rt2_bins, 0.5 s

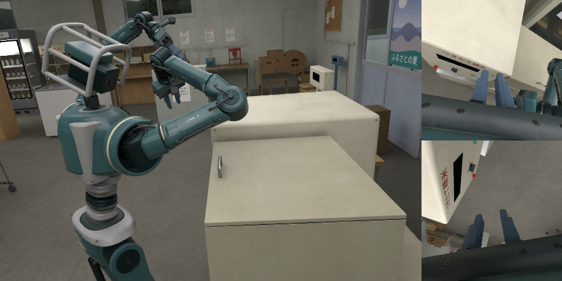R 312 -58 1344, 39 39 -83, -92 20 -34, 30. L 412 -6 1501, 37 -58 -73, -62 -74 26, 14. Camera -360 -1041 1589, 61 72 -33, 74 -67 -8

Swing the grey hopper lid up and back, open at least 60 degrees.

0 95 42 137 150 127 110 186 116 76 116 113 108 106 223
